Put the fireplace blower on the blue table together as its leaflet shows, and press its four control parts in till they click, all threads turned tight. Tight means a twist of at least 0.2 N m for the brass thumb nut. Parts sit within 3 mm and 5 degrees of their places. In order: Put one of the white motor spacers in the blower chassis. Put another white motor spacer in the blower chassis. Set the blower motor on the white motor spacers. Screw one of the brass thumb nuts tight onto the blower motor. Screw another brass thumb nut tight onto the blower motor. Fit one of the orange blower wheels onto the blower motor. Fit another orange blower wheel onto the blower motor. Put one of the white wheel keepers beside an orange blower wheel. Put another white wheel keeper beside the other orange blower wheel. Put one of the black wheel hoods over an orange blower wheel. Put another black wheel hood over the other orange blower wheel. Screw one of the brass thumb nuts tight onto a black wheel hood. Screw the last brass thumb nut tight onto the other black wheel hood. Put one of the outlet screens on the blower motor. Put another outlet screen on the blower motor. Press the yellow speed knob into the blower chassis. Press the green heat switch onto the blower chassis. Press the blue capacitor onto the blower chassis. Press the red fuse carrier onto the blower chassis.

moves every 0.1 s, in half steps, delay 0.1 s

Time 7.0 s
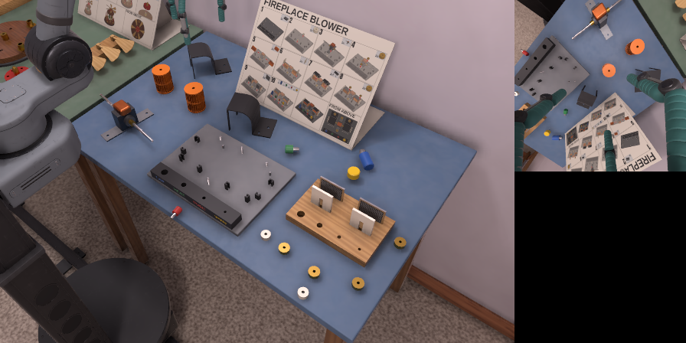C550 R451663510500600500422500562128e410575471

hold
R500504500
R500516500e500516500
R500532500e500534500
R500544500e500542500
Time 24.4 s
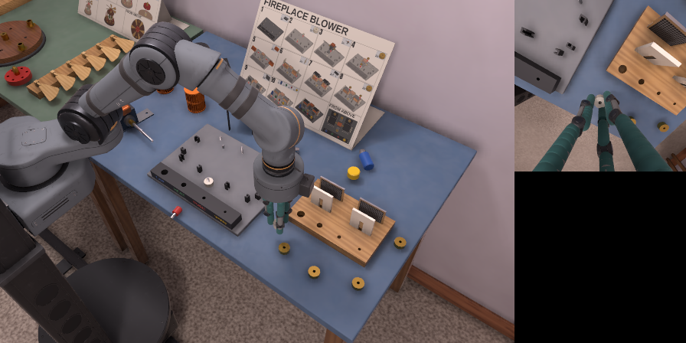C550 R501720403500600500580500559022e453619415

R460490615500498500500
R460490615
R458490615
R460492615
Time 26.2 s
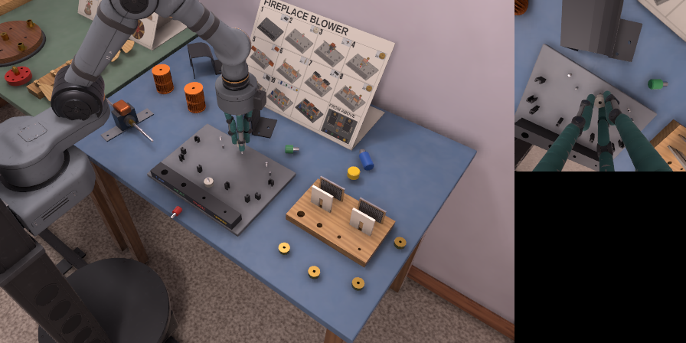C550 R478723466500600500580500560022e435611458

R501500498
R501504498
R501508498
R500510500
R500512500
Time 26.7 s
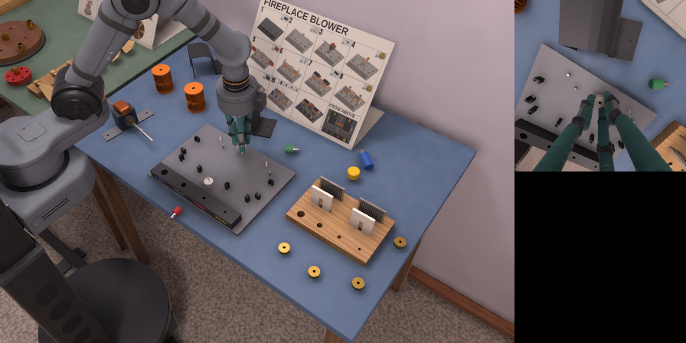C550 R478724466500600500580500560022e436611458

R500512500
R500510500
R500510500
R500512500
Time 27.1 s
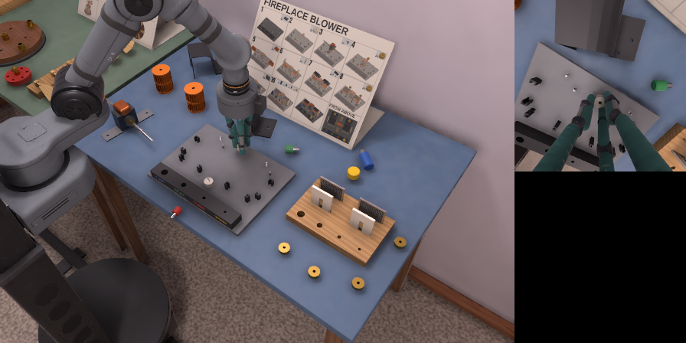C550 R478726466500600500580500560022e437612458

R500512500
R500510500
R500510500
R500512500
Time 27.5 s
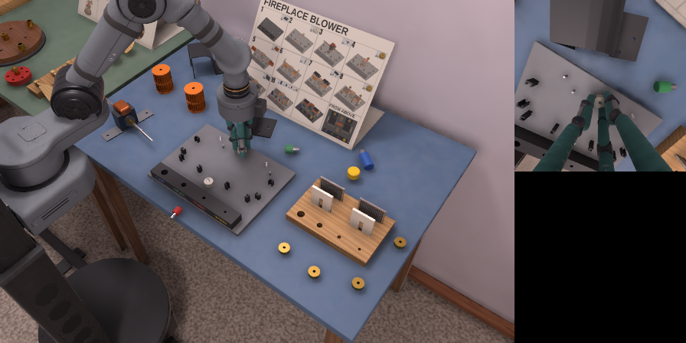C550 R478728466500600500580500560022e438613459

R500512500
R498512499
hold
R500500500
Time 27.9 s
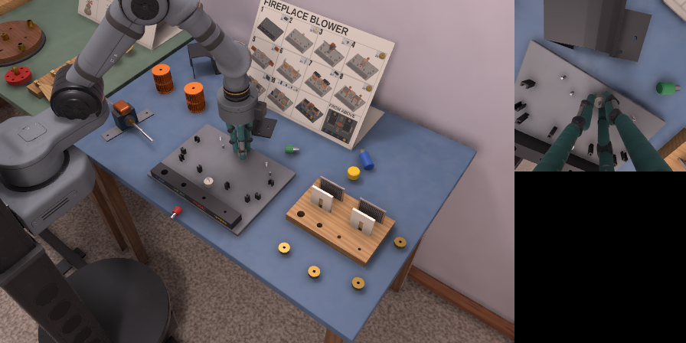C550 R478731466501600500580500560022e439614459

hold
hold
hold
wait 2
R500498500500500500511
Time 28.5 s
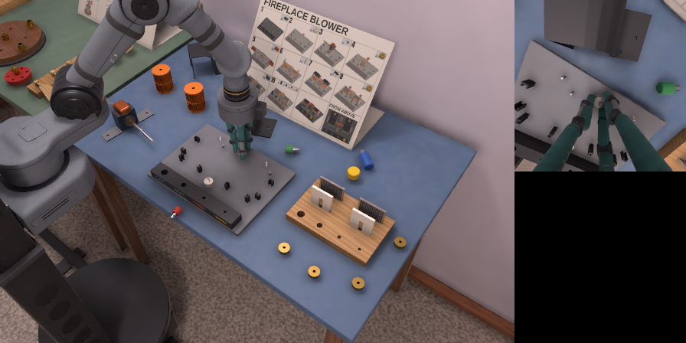C550 R478731466500600500580500560022e439614459

hold
hold
hold
hold
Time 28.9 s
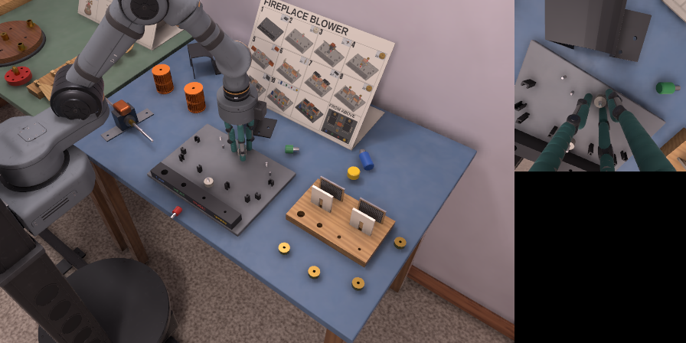C550 R478730466500600500580500560033e439614459

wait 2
R500474500
R495448502
R464438513500506500500
R432440528500516500532
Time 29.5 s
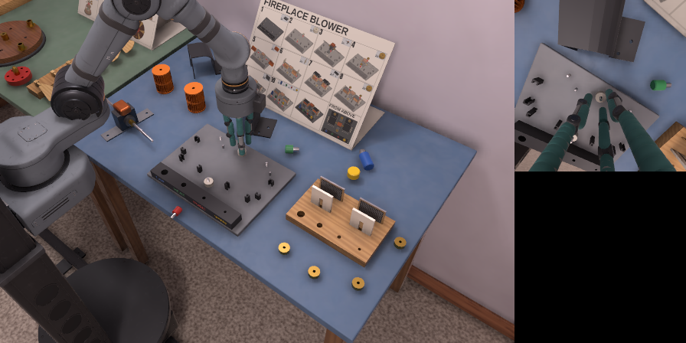C550 R477723466501600500580499560033e436611458

R407450539499530502500
R393460544499544502500
R386468543499558502500
R384472544499570502500
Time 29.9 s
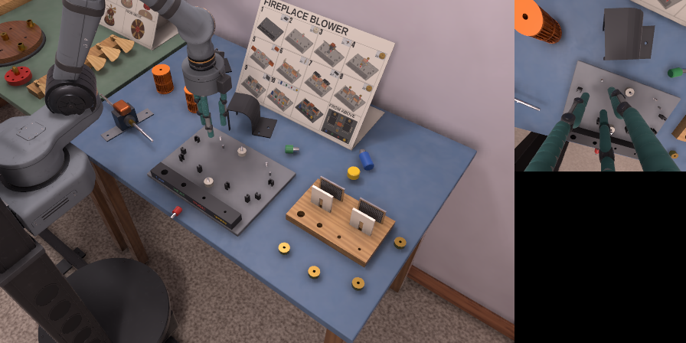C550 R456713475501600500593499536049e416602462

R385476547498576504500
R385476547498578504500
R383478546499578502500
R383478546499576502500
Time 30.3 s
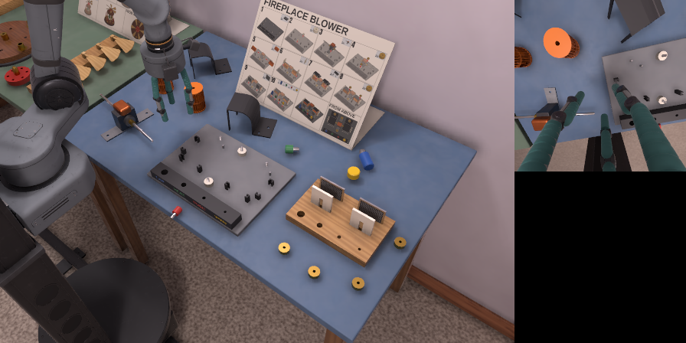C550 R434708483501600500599499487065e392597466

R382480548499568502500
R385484547498560504500
R388492544498546504500
R396502541499530502500e432502506
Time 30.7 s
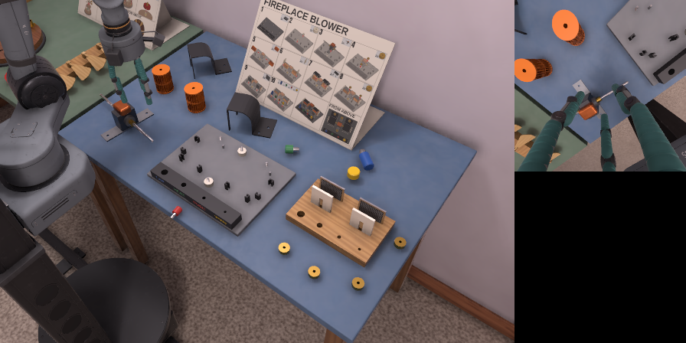C550 R406703495501600500576499435065e371596465

R427518528501516503500e457504514
R463530515e489506517
R491522505e502504512
R499508502500500500500e501500503
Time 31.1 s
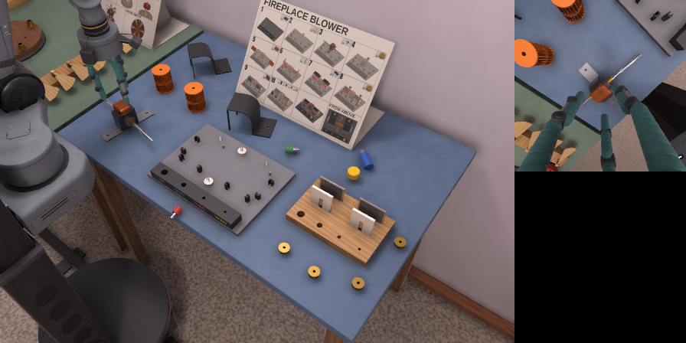C550 R392708500500600500569500428065e361596468

hold
hold
hold
hold
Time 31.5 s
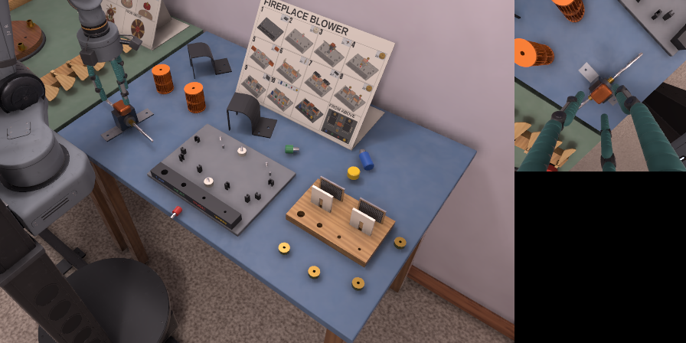C550 R392708500500600500569500428065e361597468

hold
R501512498
R502526494
R502532494e508510517
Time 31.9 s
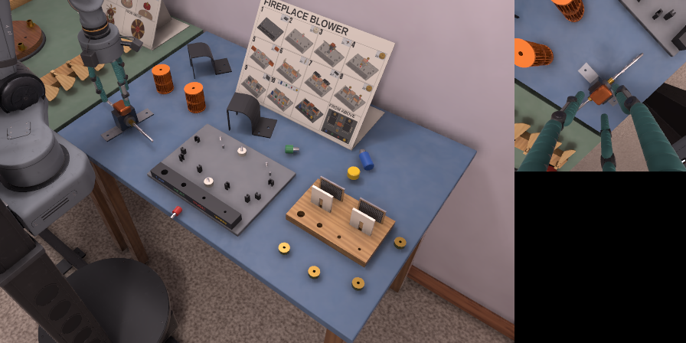C550 R392710499500600500569500428065e362597469

R502532496e506516518
R499530497
R500526500500500500468
R501516498
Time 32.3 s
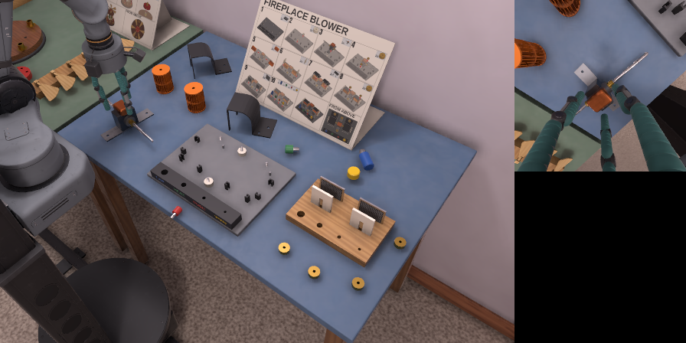C550 R392717499500600500569500428065e364599472

R501506498
R500502500
hold
hold
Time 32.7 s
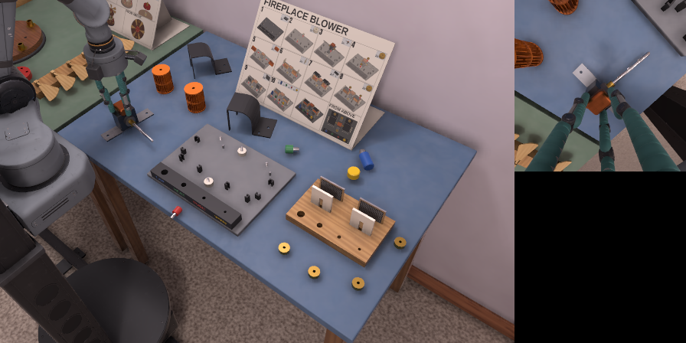C550 R392718498499600500569500428044e366600474

hold
hold
hold
hold
R502480501
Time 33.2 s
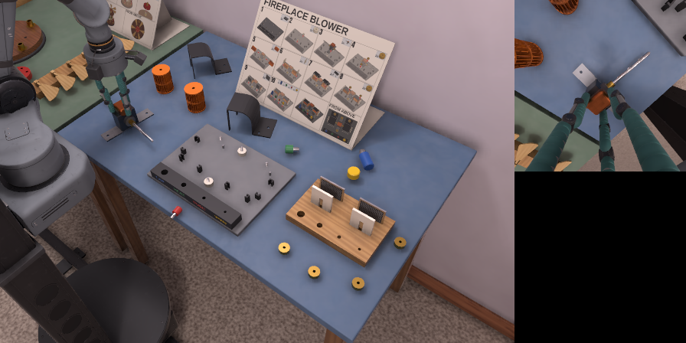C550 R392718499499600500569500428043e366600474

R510460498
R533452479
R557458463
R573468455502498501500
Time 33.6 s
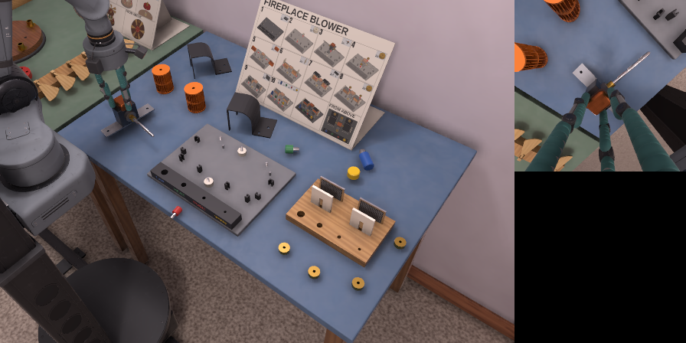C550 R395712497500600500569500428043e364598470

R579476453501496498500
R577480452499496497500
R575482451498496499500
R577486452500494500500
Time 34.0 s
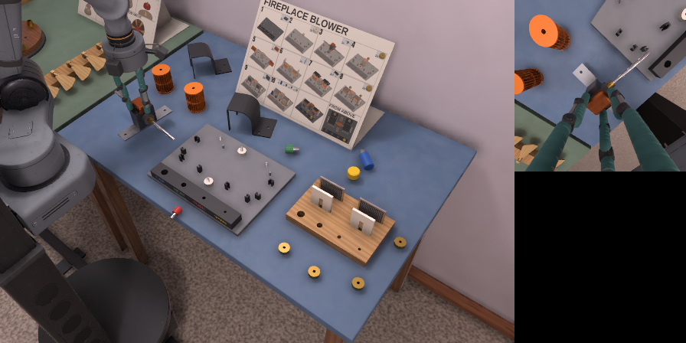C550 R410707488500600500570501429043e371597467

R579488453501494498500
R577486452501496498500
R575486451501496498500
R577488452499494497500
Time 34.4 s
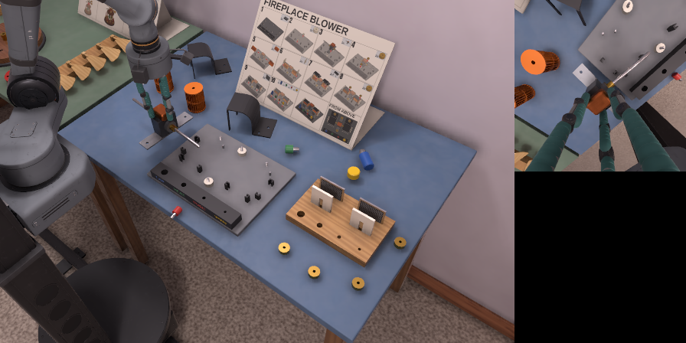C550 R427705478499600500574501432043e383598465

R577490452498494499500
R577492452501494498500
R577492452501496498500
R575494451501496498500
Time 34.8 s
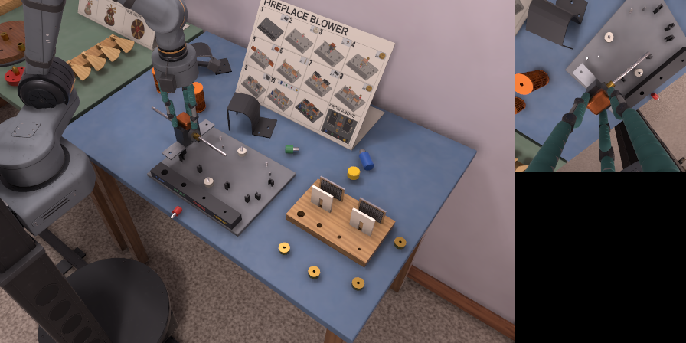C550 R444703467499600500576500436043e396600462

R577498452
R572506454499498497500e555524482
R563512459
R539520475
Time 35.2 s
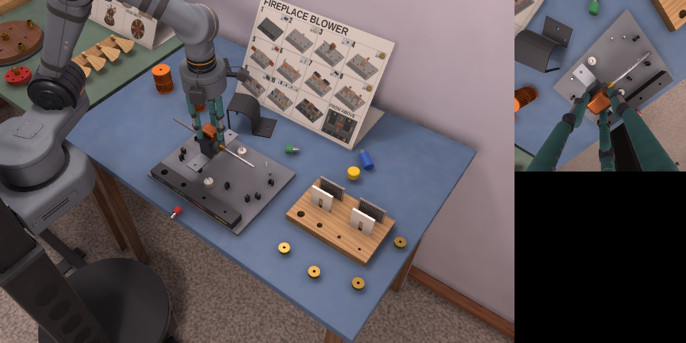C550 R463703455499600500578500438043e411604457

R517524490501500498500
R503514499
hold
hold
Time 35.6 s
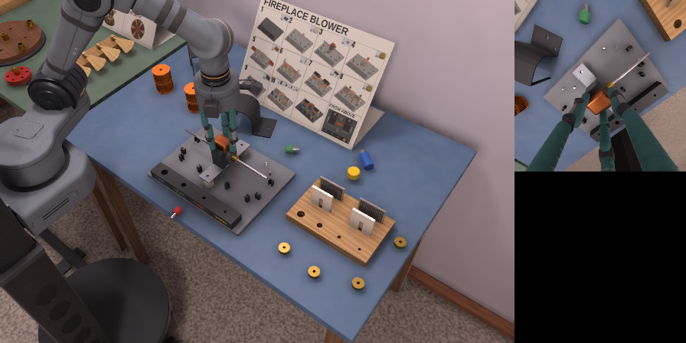C550 R469708452500600500578500438043e417607456

hold
hold
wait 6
R499496497500498500500
R500498496
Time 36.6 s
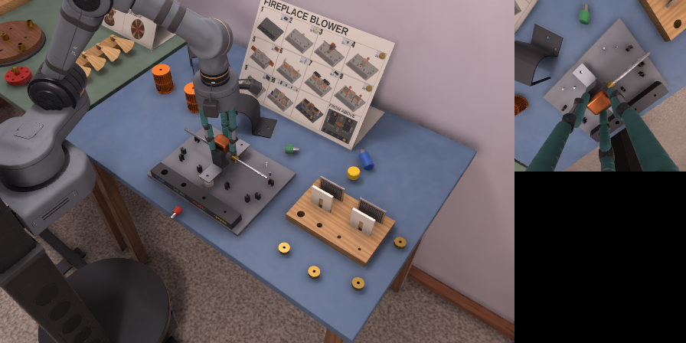C550 R468708452500600500579500438043e417607456

R501502498
R500506500
R497506501
R498506499
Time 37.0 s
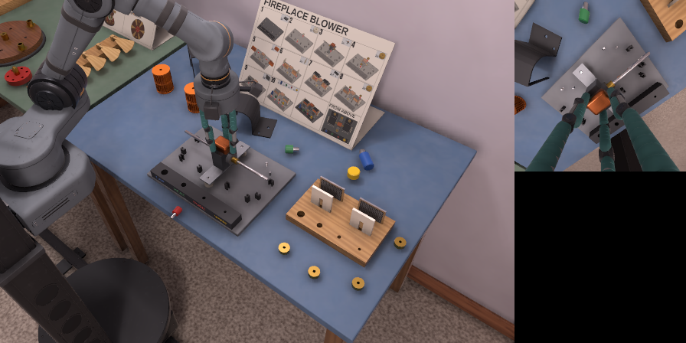C550 R469710452500600500579500439043e418608455

R500506500
R500508500
R500506500
hold
